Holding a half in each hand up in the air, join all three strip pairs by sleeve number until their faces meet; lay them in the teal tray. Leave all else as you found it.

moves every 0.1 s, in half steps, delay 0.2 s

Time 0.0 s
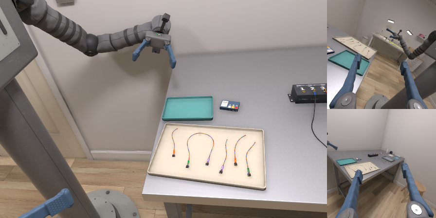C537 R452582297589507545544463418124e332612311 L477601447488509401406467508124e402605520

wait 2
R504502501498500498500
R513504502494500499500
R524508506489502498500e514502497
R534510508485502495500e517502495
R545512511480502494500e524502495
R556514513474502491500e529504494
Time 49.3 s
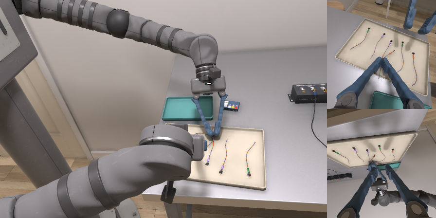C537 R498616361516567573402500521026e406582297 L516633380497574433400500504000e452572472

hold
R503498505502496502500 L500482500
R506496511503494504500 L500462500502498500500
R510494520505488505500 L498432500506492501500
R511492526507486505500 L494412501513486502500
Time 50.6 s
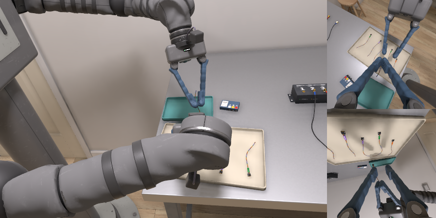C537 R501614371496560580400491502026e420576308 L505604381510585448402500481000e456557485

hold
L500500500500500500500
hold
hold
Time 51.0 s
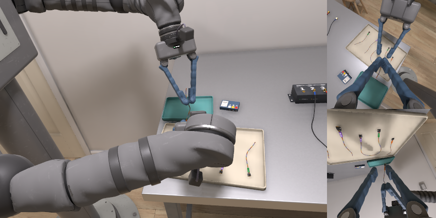C537 R501614373493559580400490499026e422575310 L501602381511587451402500478000e456555487

hold
hold
hold
hold
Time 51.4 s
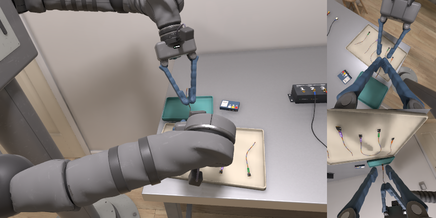C537 R501614373493559580400490499026e422575310 L501602381511587451402500478000e456555487

hold
hold
hold
hold
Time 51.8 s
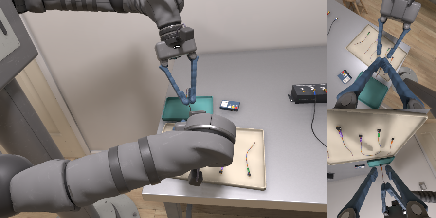C537 R501614373493559580400490499026e422575310 L501602381511587451402500478000e456555487

hold
hold
hold
hold
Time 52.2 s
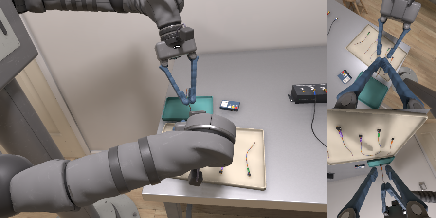C537 R501614373493559580400490499026e422575310 L501602381511587451402500478000e456555487

hold
hold
hold
hold
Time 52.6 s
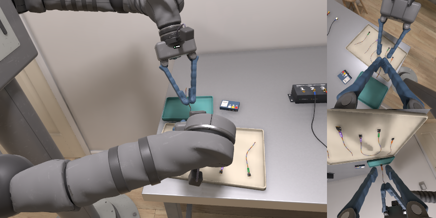C537 R501614373493559580400490499026e422575310 L501602381511587451402500478000e456555487

hold
hold
hold
hold
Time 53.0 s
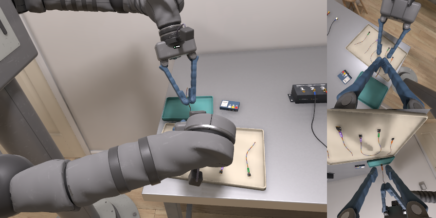C537 R501614373493559580400490499026e422575310 L501602381511587451402500478000e456555487

hold
hold
hold
hold
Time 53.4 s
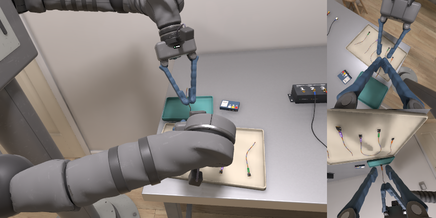C537 R501614373493559580400490499026e422575310 L501602381511587451402500478000e456555487

hold
hold
hold
hold
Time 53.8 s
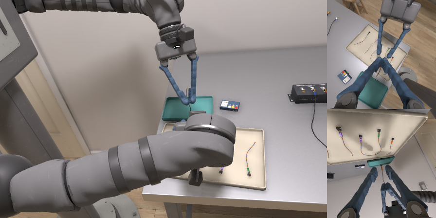C537 R501614373493559580400490499026e422575310 L501602381511587451402500478000e456555487

hold
hold
hold
hold
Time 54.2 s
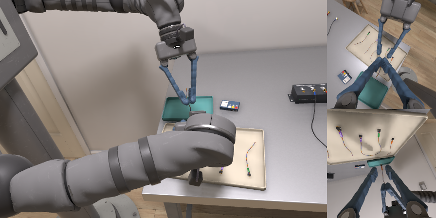C537 R501614373493559580400490499026e422575310 L501602381511587451402500478000e456555487

hold
hold
hold
hold
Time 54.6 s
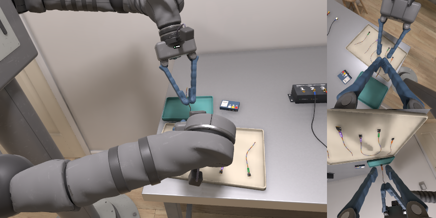C537 R501614373493559580400490499026e422575310 L501602381511587451402500478000e456555487

hold
hold
hold
hold
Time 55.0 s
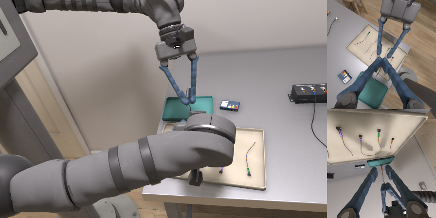C537 R501614373493559580400490499026e422575310 L501602381511587451402500478000e456555487

hold
hold
hold
hold
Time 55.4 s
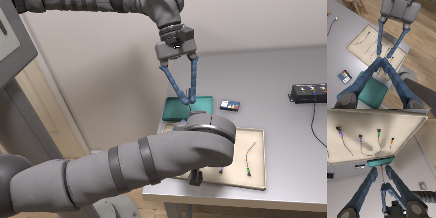C537 R501614373493559580400490499026e422575310 L501602381511587451402500478000e456555487

hold
hold
hold
hold
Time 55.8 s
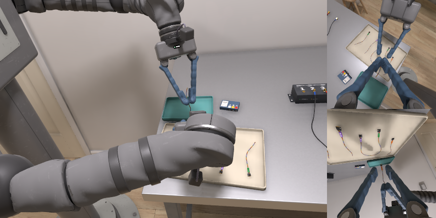C537 R501614373493559580400490499026e422575310 L501602381511587451402500478000e456555487

hold
hold
hold
hold
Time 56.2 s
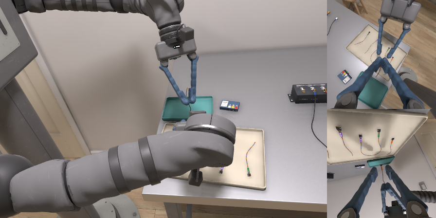C537 R501614373493559580400490499026e422575310 L501602381511587451402500478000e456555487

hold
hold
hold
hold
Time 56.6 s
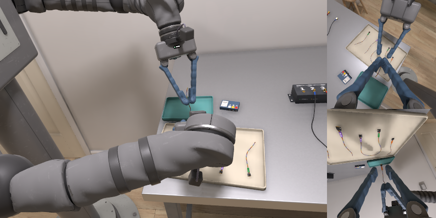C537 R501614373493559580400490499026e422575310 L501602381511587451402500478000e456555487

hold
hold
hold
hold
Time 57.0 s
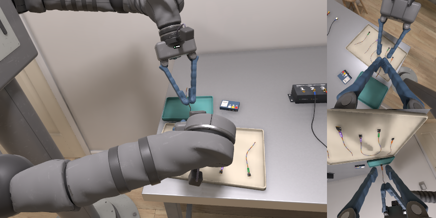C537 R501614373493559580400490499026e422575310 L501602381511587451402500478000e456555487

hold
hold
hold
hold
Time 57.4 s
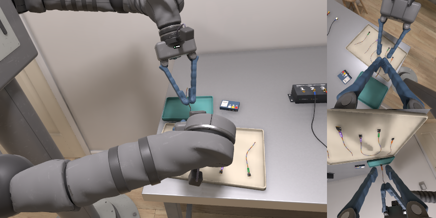C537 R501614373493559580400490499026e422575310 L501602381511587451402500478000e456555487

hold
hold
hold
hold
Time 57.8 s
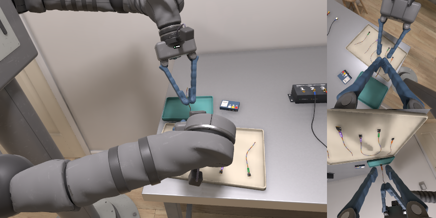C537 R501614373493559580400490499026e422575310 L501602381511587451402500478000e456555487

hold
hold
hold
hold
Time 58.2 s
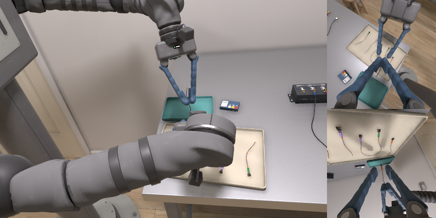C537 R501614373493559580400490499026e422575310 L501602381511587451402500478000e456555487

hold
hold
hold
hold
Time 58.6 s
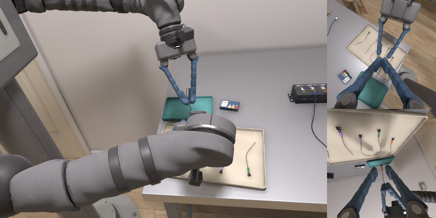C537 R501614373493559580400490499026e422575310 L501602381511587451402500478000e456555487

hold
hold
hold
hold
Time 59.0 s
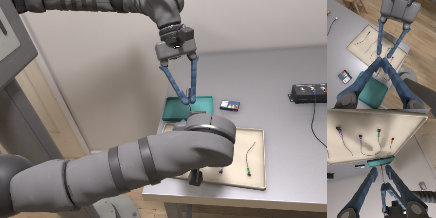C537 R501614373493559580400490499026e422575310 L501602381511587451402500478000e456555487

hold
hold
R501500504500508502494 L498500498500486500500
R499502506498516502500 L498500498500474500500
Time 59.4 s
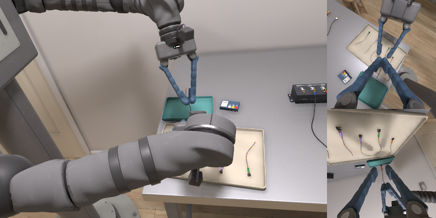C537 R501614373493559580400490499026e422575310 L501602381511587451402500478000e456555487

R498502509496526503500 L496500499500462500500
R498502509496532503500 L496500499500456500500
R498500509498534502500 L496500499500454500500
R498502509498536502500e450548483 L496500499500452500500
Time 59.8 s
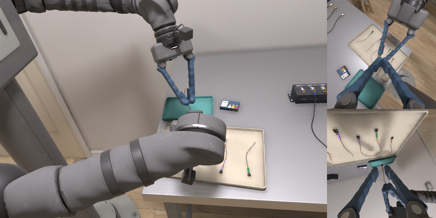C537 R501614374500560580401489509020e419578308 L501602381518587453407500464000e456555488

R498500509498536502500 L496500501500452500500
R498502509496536503500 L496500501500452500500
R498502509496536503500 L496500501500452500500
R498502509498536502500 L496500499500452500500
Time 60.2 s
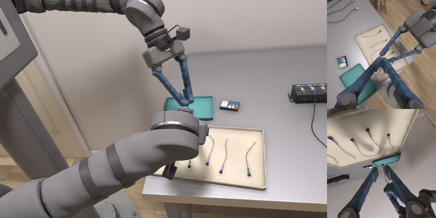C537 R500615376516562577405488529020e411585305 L500602381530587460420500440000e456556487

R498500509498532502500 L496500499500454500500e509472474
R499498506498528502500 L496500501500460500500e511462475
R499500504498518502500 L498498500502474500500e509464482
hold
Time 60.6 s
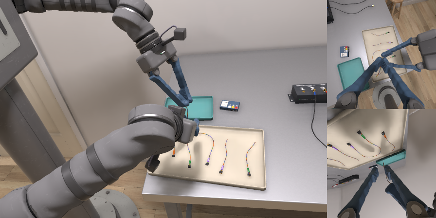C537 R500615377530563572413487548020e404591303 L500602381540586469439500420000e457554483

R500500500500504500500
L500500500500498500500
hold
hold
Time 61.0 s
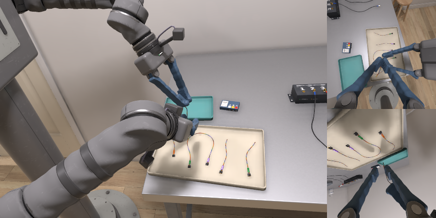C537 R500615377533564569416486553020e402592303 L499602381542587473446500416000e458550481

hold
hold
hold
hold
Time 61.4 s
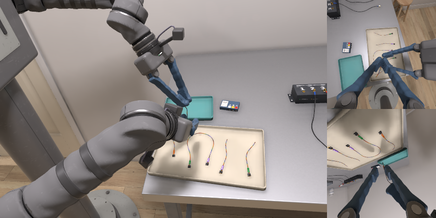C537 R500615377534564569416487553020e402592303 L499602381543586473447500415000e458550481

hold
hold
hold
hold
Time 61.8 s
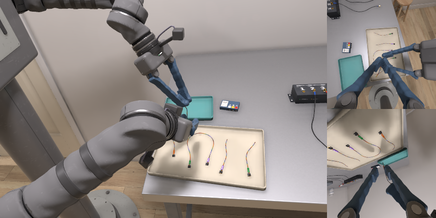C537 R500615377534564569416487553020e402592303 L499602381543586473447500415000e458550481

hold
hold
hold
hold
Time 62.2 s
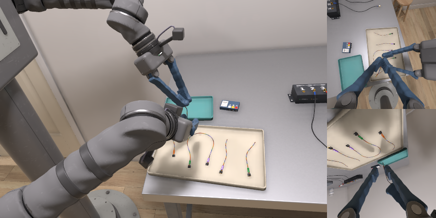C537 R500615377534564569416487553020e402592303 L499602381543586473447500415000e458550481

hold
hold
hold
hold
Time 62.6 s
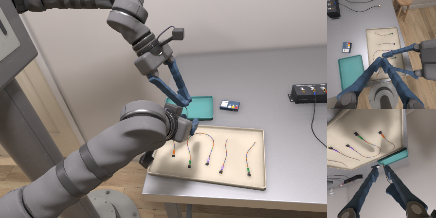C537 R500615377534564569416487553020e402592303 L499602381543586473447500415000e458550481

hold
hold
hold
hold
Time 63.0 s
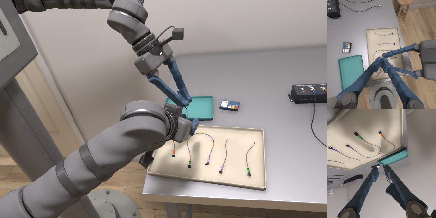C537 R500615377534564569416487553020e402592303 L499602381543586473447500415000e458550481

hold
hold
hold
hold
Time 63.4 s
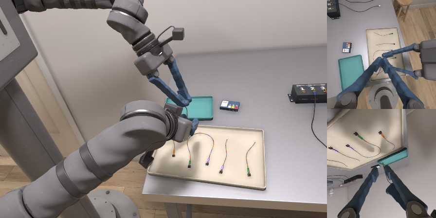C537 R500615377534564569416487553020e402592303 L499602381543586473447500415000e458550481

hold
hold
hold
hold
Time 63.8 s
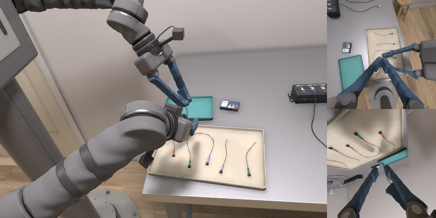C537 R500615377534564569416487553020e402592303 L499602381543586473447500415000e458550481

hold
hold
hold
hold
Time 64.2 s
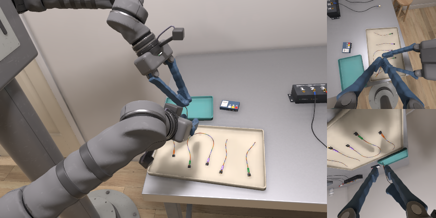C537 R500615377534564569416487553020e402592303 L499602381543586473447500415000e458550481

hold
hold
hold
hold
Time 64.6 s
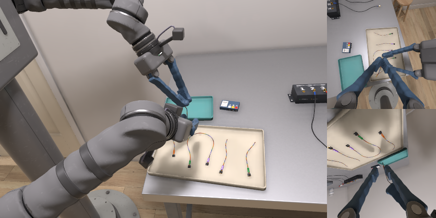C537 R500615377534564569416487553020e402592303 L499602381543586473447500415000e458550481

hold
hold
hold
hold
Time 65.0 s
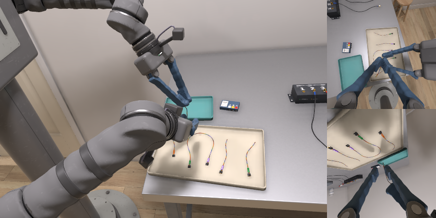C537 R500615377534564569416487553020e402592303 L499602381543586473447500415000e458550481

hold
hold
hold
R500504512497498496496
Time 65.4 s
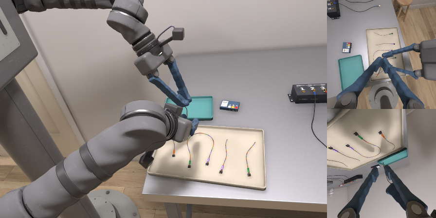C537 R500615377534564569416487553020e402592303 L499602381543586473447500415000e458550481

R502506522493496493500
R502508530490494492500
R502508530488494490500
R500506522
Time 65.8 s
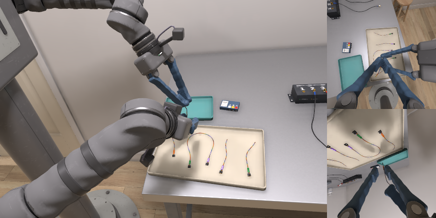C537 R500616380534565568415491552020e403593304 L499602381543586473447500415000e458550481

hold
hold
R500500500500500500484
hold
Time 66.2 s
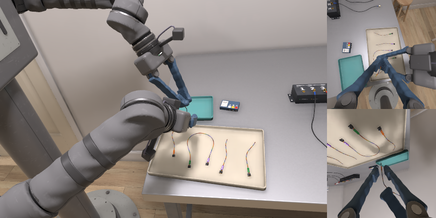C537 R500616383535566566414495551016e403593305 L499602381543586473447500415000e458550481

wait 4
L500500500500500500513
hold
hold
hold
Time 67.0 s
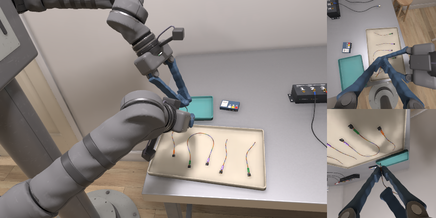C537 R500616383535566566414495551002e403593305 L499602381543586473447500415000e458550481

hold
hold
hold
hold
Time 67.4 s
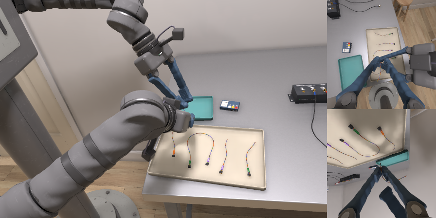C537 R500616383535566566414495551002e403593305 L499602381543586473447500415013e458550481

hold
hold
hold
hold
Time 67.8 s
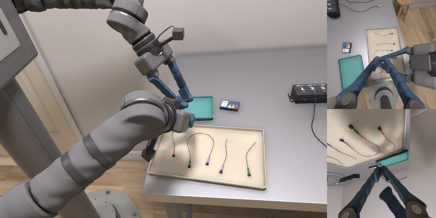C537 R500616383535566566414495551002e403593305 L499602381543586473447500415013e458550481

R488502482501500504500 L495484503500502502500e503476505
R477502466502502510500 L489474504502508502500e505456507
R469504459506506521500 L486480503507516503500
R467504468509510533500 L484502499511526506500
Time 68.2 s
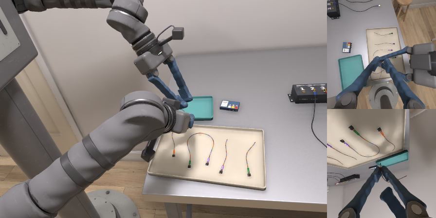C537 R499617382534567566414494551002e403593305 L499601381542587473446500416013e458549481

R471506477510512539500 L485520497516532507500
R470506482511512543500 L486528493516534509500
R470506482511512543500 L486532493516536507500
R472506481511514545500 L486532493516536507500
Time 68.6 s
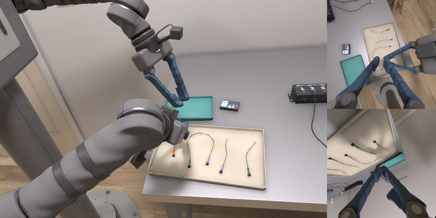C537 R494617376526569568420477555002e401591301 L496601381536590473435504424013e459544481

R472506481511514543500 L484532493516536507500
R472506483511514543500 L484532493516534509500
R470504483511512543500 L486532493516534509500
R470504483512512542500 L486532493516536507500
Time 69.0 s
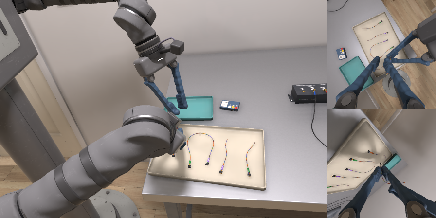C537 R489618373514570570433454559002e402589300 L494606380526593476420507440013e459543478

R470504482512512542500 L487532494516536507500
R472504481511512543500 L487532494516536507500
R472504481511514545500 L487532494516534507500
R472504483511514545500 L487532494516534507500
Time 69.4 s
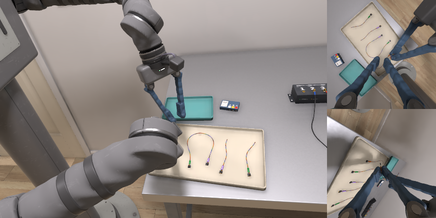C537 R484619370503567574451436559002e403588299 L492612379517596480409508458013e460543473

R470506483511514543500 L486530493516536507500
R472504483511512543500 L486532493516536507500
R472506483511512543500 L486532493516536507500
R473506485512512542500e499508506 L486536493516534507500
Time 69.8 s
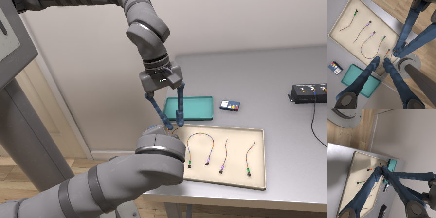C537 R479620367493561579474423558002e403587299 L489617378510599486403506478013e459542467

R476516492511512543500 L488542492516534507500
R480528502511512543500 L490552490516534507500
R489542516509512537500 L491558487514530507500
R495550525508510529500 L495556487511524504500
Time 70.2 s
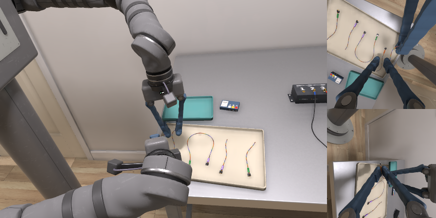C537 R475622365484553583498416554002e402588299 L487623376503600494400503499013e458543459

R498540523 L498538488507514503500
R500524512 L499520494
hold
hold
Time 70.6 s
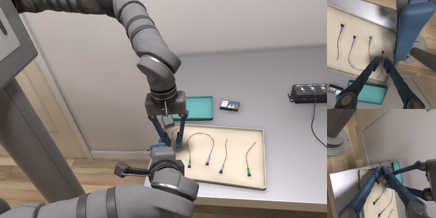C537 R474629368480547586515414550002e404591304 L486632374499600500401499512013e456546450

hold
hold
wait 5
R524500499 L500506500
R549502499 L500512500
